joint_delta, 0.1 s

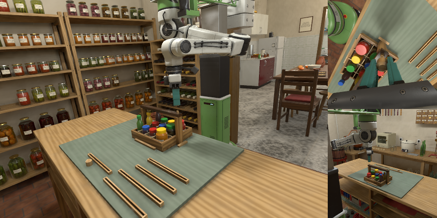R joints -107 73 97 122 -72 -94 29, 572 232 220, 0 0 -100, 71 71 0, 25. Torso joints 607. Base. Camera 1126 781 430, -63 -72 -29, -73 67 -9

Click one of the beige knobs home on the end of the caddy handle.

R493490513493512510510476 B500500500
